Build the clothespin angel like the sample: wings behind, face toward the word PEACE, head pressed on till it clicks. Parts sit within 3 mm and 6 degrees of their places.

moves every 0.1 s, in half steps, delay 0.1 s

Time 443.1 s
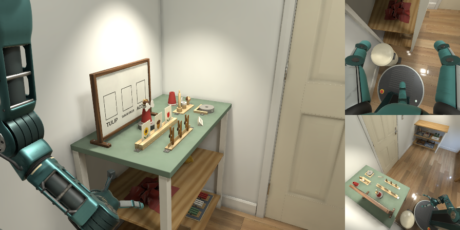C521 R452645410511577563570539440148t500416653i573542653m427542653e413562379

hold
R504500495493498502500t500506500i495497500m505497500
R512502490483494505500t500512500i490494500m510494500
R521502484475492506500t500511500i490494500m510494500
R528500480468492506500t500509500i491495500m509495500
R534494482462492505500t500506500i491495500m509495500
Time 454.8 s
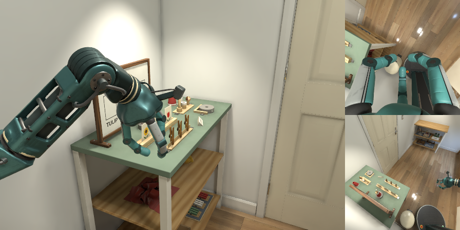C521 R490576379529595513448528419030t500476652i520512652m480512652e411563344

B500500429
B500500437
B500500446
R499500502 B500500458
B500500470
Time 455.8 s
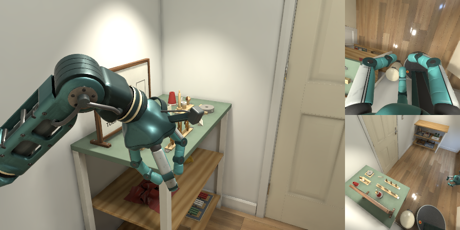C521 R496576359531595507432528432030t500476652i520512652m480512652e411563340

B516500514
B521500518
B525500522
B529501525
R501500503 B533501529
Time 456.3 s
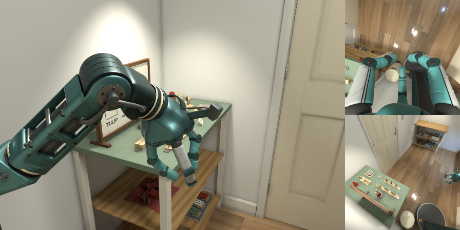C521 R507576363531595509438528427030t500476652i520512652m480512652e422563339

B536501531
B540501533
B544501537
B548502541
B551502545
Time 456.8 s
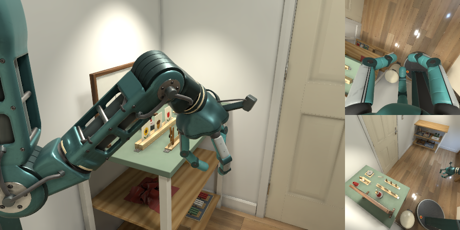C521 R523576372530595513446528420030t500476652i520512652m480512652e444563338

B554502547
B557503548
B560503552
B563503553
B566503554
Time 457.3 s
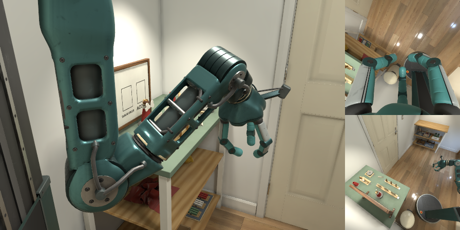C521 R546576389527595518461528412030t500476652i520512652m480512652e474563342

B568504558
B570504560
B572504561
B574504562
B576505565
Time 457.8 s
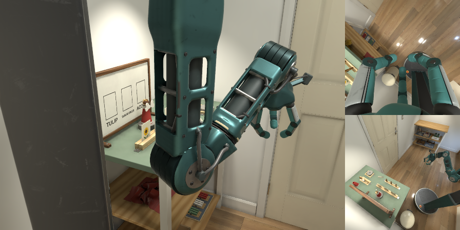C521 R571576418522595524484528405030t500476652i520512652m480512652e509563353

B577505566
B579505566
B579505566
B580505567
B580506567
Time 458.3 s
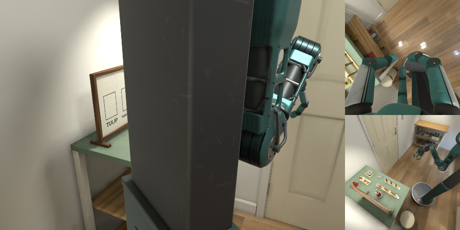C521 R589576453515595528507527404030t500476652i520512652m480512652e543563375

B581506567
B580506567
B580505566
B580505566
R497500501 B579505566
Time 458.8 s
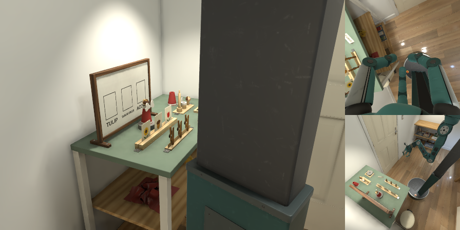C521 R597576488509595531528527408030t500476652i520512652m480512652e573563405

B578506567
B577506565
B576505562
B574505560
B572505560
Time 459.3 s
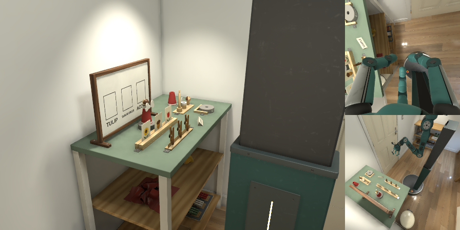C521 R597576526501595532549527417030t500476652i520512652m480512652e593563439

B570505558
B568504554
B565504552
B563503550
B560503548
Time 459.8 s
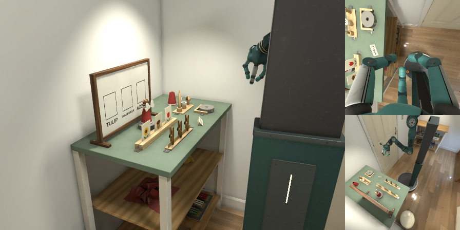C521 R589576561494595531566527430030t500476652i520512652m480512652e604563473

B557503545
B554503543
B551502539
B548502535
B544501533
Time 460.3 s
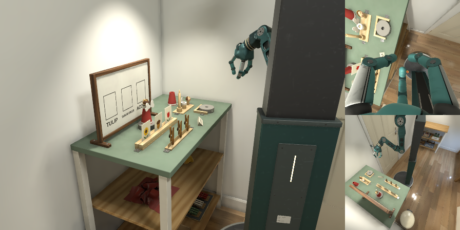C521 R579576582489595530576527441030t500476652i520512652m480512652e607563500

B540501530
B537501528
B533501526
R501500498 B529500521
B524500517
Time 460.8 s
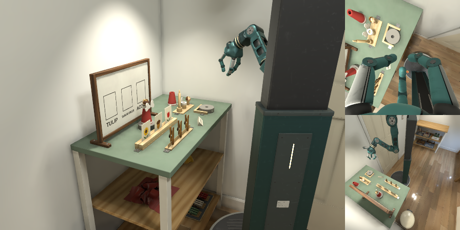C521 R570576599486595529582527450030t500476652i520512652m480512652e607563519

B520500515
R501498498 B516500514
B512500510
B508500507
hold
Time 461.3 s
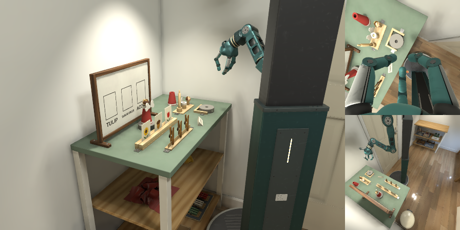C521 R567576604485595528584527452030t500476652i520512652m480512652e607563527

hold
hold
hold
hold
hold
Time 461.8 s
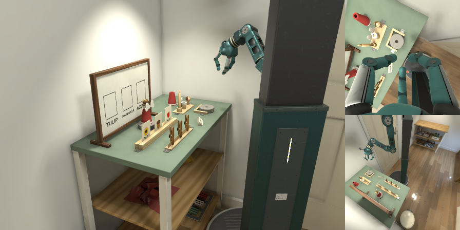C521 R566576604485595528584527453030t500476652i520512652m480512652e607563527

hold
hold
hold
R501502498
R500510500e500512500
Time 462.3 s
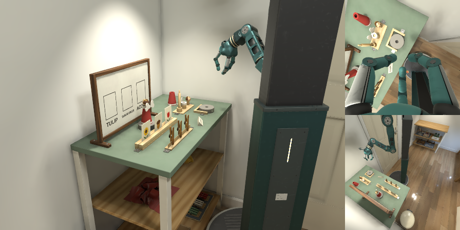C521 R566576604485595528584527453030t500476652i520512652m480512652e607563527

R500526500e499526502
R499540502e500540500
R500552500e502542494
R500556500e503544492
R500548500e501544496
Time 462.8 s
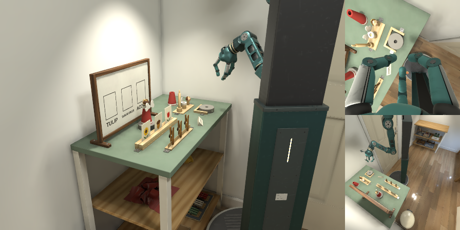C521 R566588604485595528584527453030t500476652i520512652m480512652e607572526

R500542500e500544500
R500540500e499544502
R500544500e500544500
R500544500e500544500
R500544500e500544500
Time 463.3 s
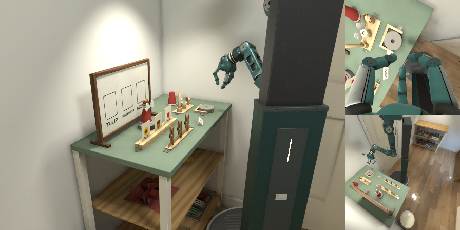C521 R566599604485595528584527453030t500476652i520512652m480512652e607583526

R500542500e499544502
R500536500e498544506
R500526500e497542509
hold
hold
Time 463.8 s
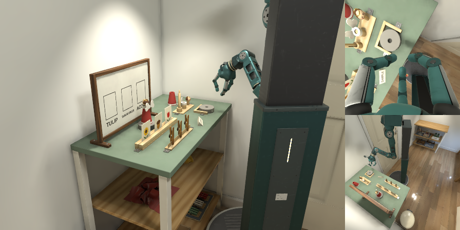C521 R566606604485595528584527453030t500476652i520512652m480512652e606593527

R500500500
hold
hold
R475498504500498500500
R446494508499494502500
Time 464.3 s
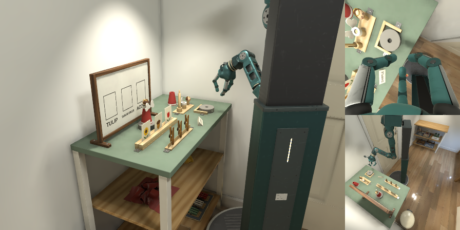C521 R563605604485595528584528454030t500476652i520512652m480512652e606593528

R419490513499492504500
R403488514499490504500
R395486515499490504500
R393486514499490504500
R392484516499490504500
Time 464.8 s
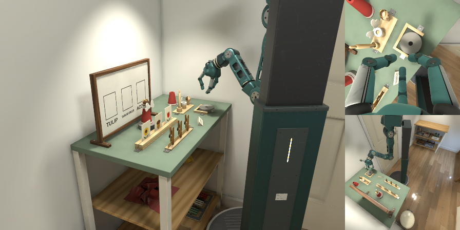C521 R541603608480595526587529460030t500476652i520512652m480512652e598592542

R392484516499488504500
R395486515499488504500
R400488513499490504500
R415488512499492504500
R435490509499494504500
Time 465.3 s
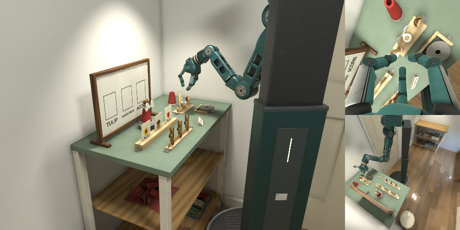C521 R513599612476595522590530468031t500476652i520512652m480512652e583587554

R457492506
R478496503501498503500
R491498501
hold
hold
hold
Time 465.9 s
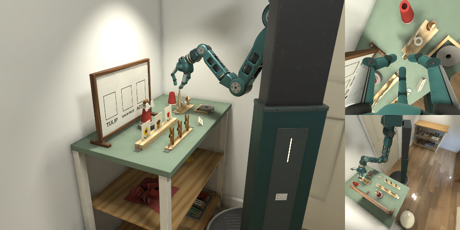C521 R508598612474594522590532469031t500476652i520512652m480512652e579585556

hold
R499526502495500496500
R499552502492498493500
R499568502493498491500
R499566502494500494500t500502500i498499500m502499500
R499554502495500496500t500505500i496498500m504498500
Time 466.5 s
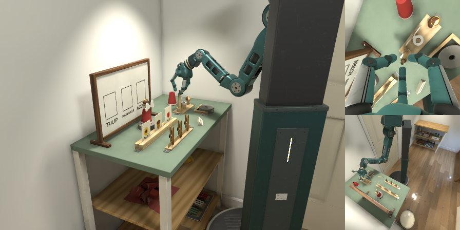C521 R508610612479596517591525468030t500477652i520512652m480512652e580586556

R500538500
R502520501t500505500i496497500m504498500
Rt500505500i496497500m504498500
R500500500t500505500i496497500m504498500
Rt500505500i495497500m504497500
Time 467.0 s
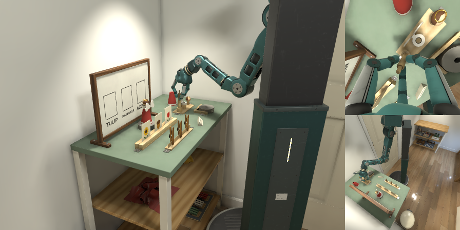C521 R508615613480597516591524468016t500485652i514508653m486508653e581586555

Rt500505500i495497500m505497500
Rt500503498i495497497m505497497
Rt500509495i488493492m513493492
R500492500t500515491i481489486m519489486
R500484500i480489487m520489487
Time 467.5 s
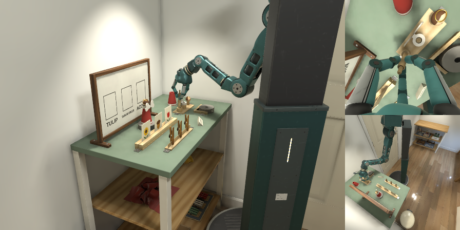C521 R508615612480597516592524468011t500487652i512507652m488507652e581586555

R500474500
R500468500
R500460500
R504454501
R522458504501500498500
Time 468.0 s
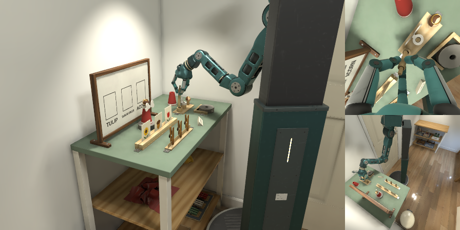C521 R508606612480597516591525468010t500488651i512507652m488507652e579585557

R546468508499500497500
R571490509497500497500
R590506511497500497500
R597514514498500495500
R597514514496500494500
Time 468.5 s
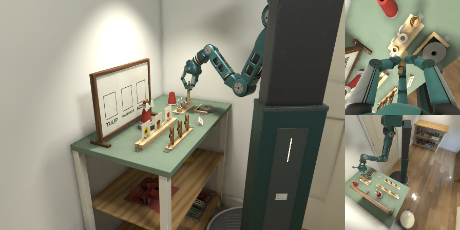C521 R526604615482597515592522468010t500488651i512507652m488507652e586587557

R593514512
R585514512497500497500
R569510510497500497500
R552508508
R532506505499500497500
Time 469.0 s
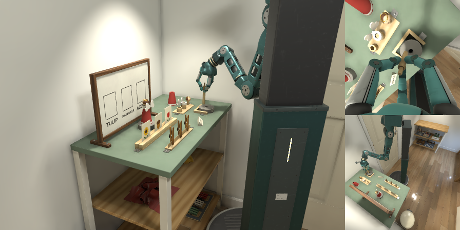C521 R546606617484598512593519467010t500488651i512507652m488507652e595589555

R518504502
hold
hold
R500500500
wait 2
R499504502500502500500
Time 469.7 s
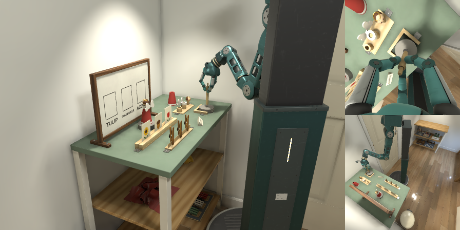C521 R549607618485598512593518467010t500488651i512507652m488507652e595589554

R499510504
R499518502
R500520500
R500522500
R500524500
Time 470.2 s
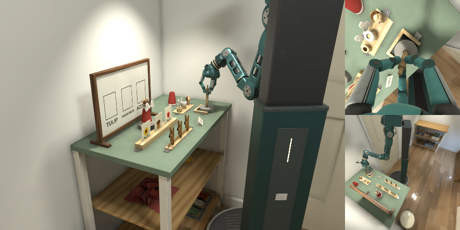C521 R548611618485598512592518466010t500488651i512507652m488507652e596590553

R500522500
R500518500
R500512500
hold
hold
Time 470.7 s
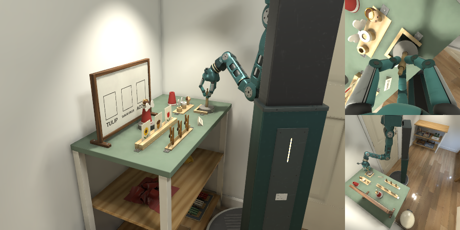C521 R548615618485598512592518466010t500488651i512507652m488507652e597590551

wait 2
Rt500507497i490494495m510494495
Rt500501500i499500500m501500500
Rt500499500i501500500m499500500
Rt500498500i501501500m499501500
Rt500498499i501501499m499501499
Rt500498499i502501499m498501499
Rt500495500i505503500m495503500
Rt500495501
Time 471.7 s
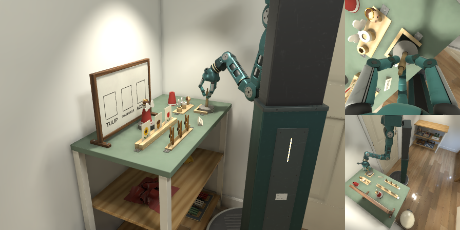C521 R548615618485598512592518466019t500483651i516509652m484509652e597590551

Rt500496501m497502501
hold
Rt500498500
Rt500499500
hold
